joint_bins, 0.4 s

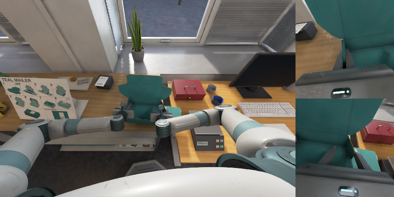R joints 43 34 -93 130 -11 -107 99, 515 -159 40, 78 -17 -60, -22 -98 0, 73. L joints 50 33 -96 119 -10 -76 88, 593 62 30, 81 -19 -55, -23 -97 0, 9. Torso joints 763. Base. Head -9 52. Camera 129 -11 681, 61 -9 -79, -15 -99 0

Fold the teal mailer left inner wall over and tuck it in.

137 125 162 125 204 143 125 159 128 128 128 129 129 128 128 9 128 128 128 128 128 128
